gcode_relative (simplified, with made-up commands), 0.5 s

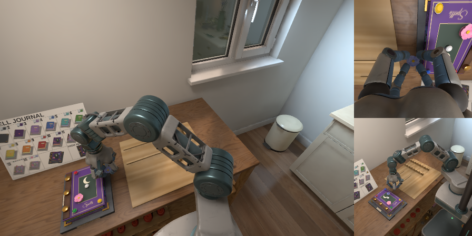R 486 311 106, 0 0 -100, 67 74 -1, 30, tips 0 -23 158, 24 0 157, 0 26 158, -25 0 158. Base. Camera 18 136 794, 69 -24 -69, -33 -94 0

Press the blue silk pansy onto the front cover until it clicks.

G91 G1 X12.5 Y57.7 Z-13.2 A0.0 B0.0 C0.0 S15.0
